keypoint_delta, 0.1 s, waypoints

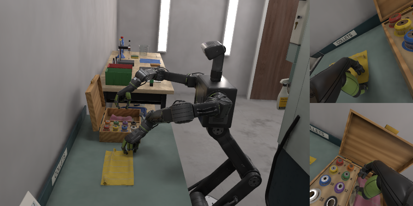R -155 630 1592, 1 98 -21, -100 0 -2, 29, tips 15 25 124, 24 69 125, 6 68 125, -10 40 66, -21 39 59. L -81 777 1326, -5 100 2, 89 4 45, 34, tips 14 -22 124, 24 -71 125, 6 -71 125, -10 -40 66, -22 -39 60. Base. Camera 792, 2 35 94, 100 -7 0

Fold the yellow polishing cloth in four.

R501500499497501500497500500t500499500i500501500m500501500r500500500l500500499 L495502497488500495511501506t501493500i500508500m500508500r500500500l500500500 B500500500
